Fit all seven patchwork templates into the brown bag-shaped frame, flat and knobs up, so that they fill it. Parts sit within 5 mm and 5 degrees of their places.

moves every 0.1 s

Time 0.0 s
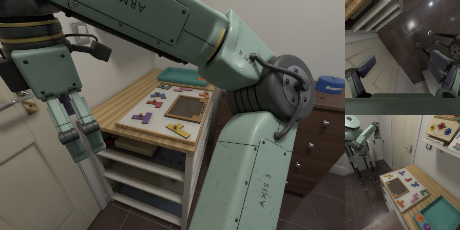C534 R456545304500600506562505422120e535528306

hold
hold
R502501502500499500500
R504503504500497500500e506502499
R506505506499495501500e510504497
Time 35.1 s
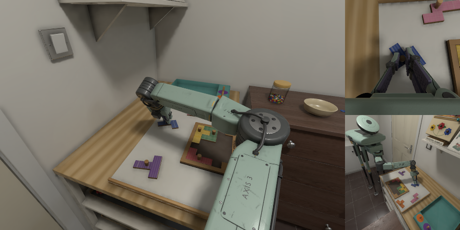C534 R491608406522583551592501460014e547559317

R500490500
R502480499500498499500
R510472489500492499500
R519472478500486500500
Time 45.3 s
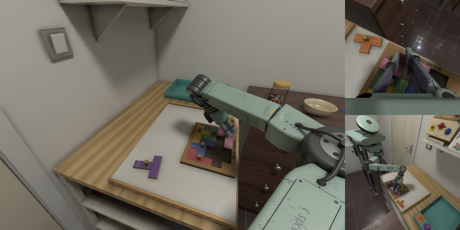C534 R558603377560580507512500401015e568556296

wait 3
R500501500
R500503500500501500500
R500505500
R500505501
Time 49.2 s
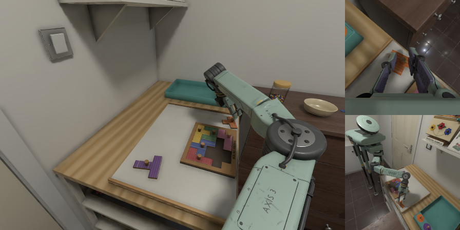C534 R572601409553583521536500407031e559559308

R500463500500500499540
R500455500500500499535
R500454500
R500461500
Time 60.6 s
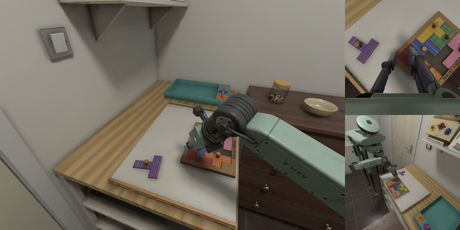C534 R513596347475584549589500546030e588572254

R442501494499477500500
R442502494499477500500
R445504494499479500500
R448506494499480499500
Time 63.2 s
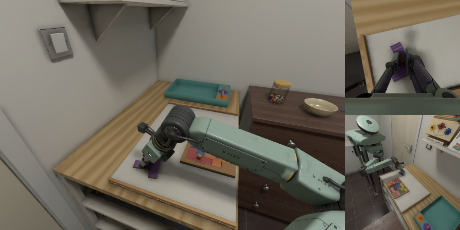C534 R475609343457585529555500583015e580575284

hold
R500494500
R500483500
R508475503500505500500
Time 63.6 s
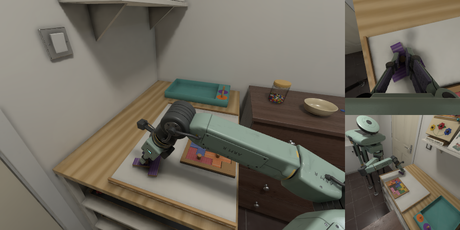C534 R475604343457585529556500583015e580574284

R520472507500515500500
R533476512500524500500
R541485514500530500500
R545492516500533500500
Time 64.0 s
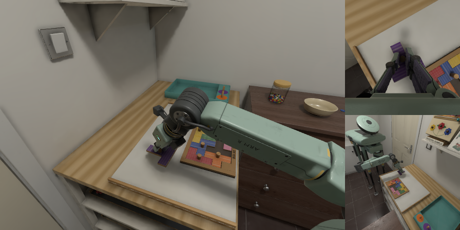C534 R490596348470585543582500558015e582565276

R547495516500534500500e504483476
R546497515500534500500e501482481
R547498515500534499500
R547498516500534499500
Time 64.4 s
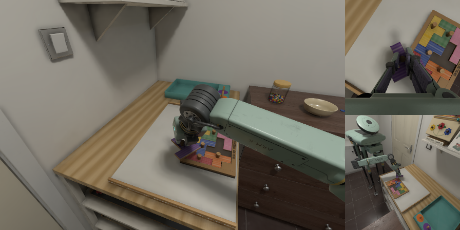C533 R509595354493585552599500512015e583557267

R547499515500534499500
R547501515500535499500e495489503
R547502515500535499500e497499510
R546504515500534499500e496497512
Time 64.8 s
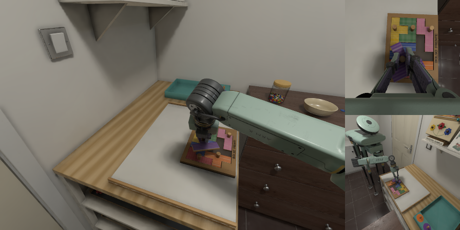C534 R529595360519586548593500463015e581552267

R546504514500534499500e496501515
R539507512500529499500e498509517
R530514509500523500500e499511515
R519517506500515499500
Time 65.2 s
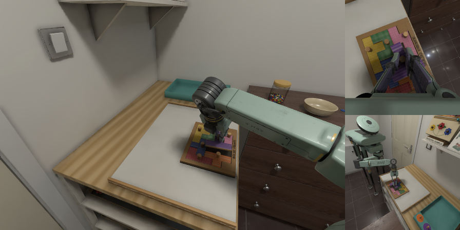C534 R543598365535586538574500433015e580554273

R508517503
R501513501500501500500
hold
hold
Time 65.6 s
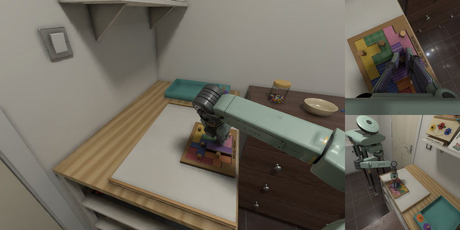C534 R545603365537586536570499429015e580556274

hold
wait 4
R500501500
R500504500
R500506500
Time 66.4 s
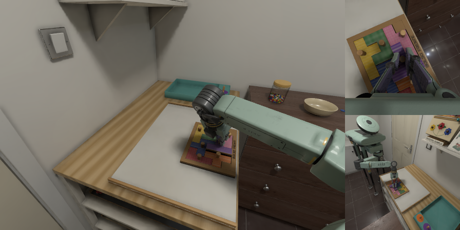C534 R545604365537586536570499429015e580557274

R500506500
R500506499501501500500
R500506499
R500504499
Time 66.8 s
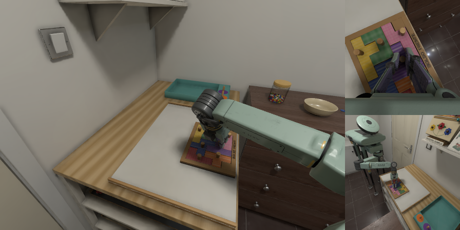C534 R545607365538585536570500428015e581558274

hold
hold
R500500500500500500515
hold
hold
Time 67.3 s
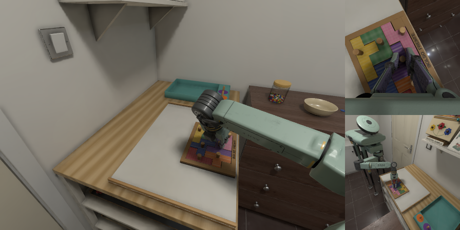C534 R545607365538585536569500428021e581558274

hold
hold
hold
R500488500500500500540
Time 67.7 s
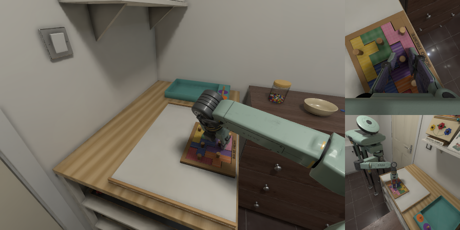C534 R545607365538585536569500428030e581558274

R500475500500500500540
R498458496500497500540
R495449491500492500540
R489449480500483500540
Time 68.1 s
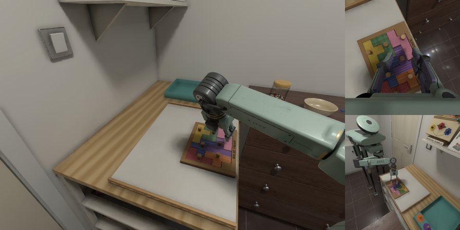C534 R544592363536585538573500432050e580552271

R484459471500476500540
R483475470500475500540
R485487474500477500540
R488495481500483500540
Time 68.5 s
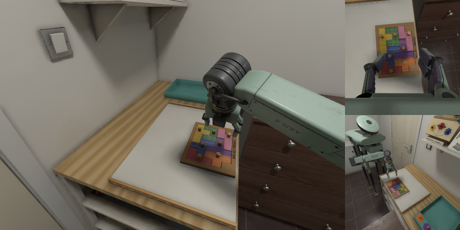C533 R538579352521585549592500460086e583553258

R493499488499489500534
R496501494499494500500
hold
hold
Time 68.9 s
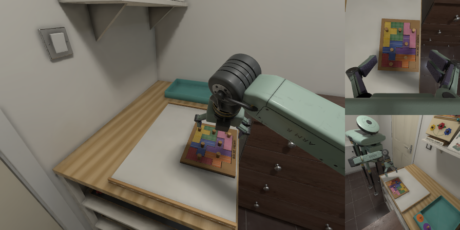C534 R536578348516585550595500470119e585556256

hold
hold
hold
hold
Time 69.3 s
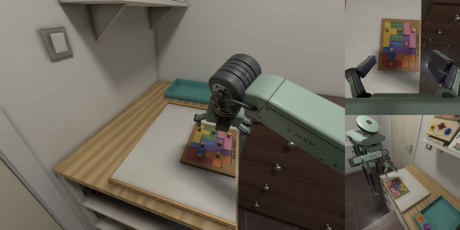C534 R536579348516585550595500470120e585556256

hold
hold
hold
hold
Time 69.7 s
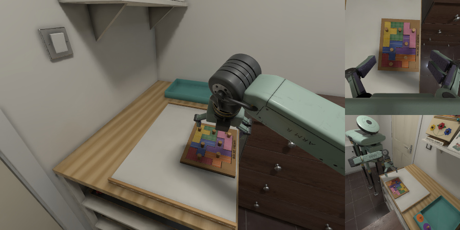C534 R536579348516585550595500470120e585556256

done
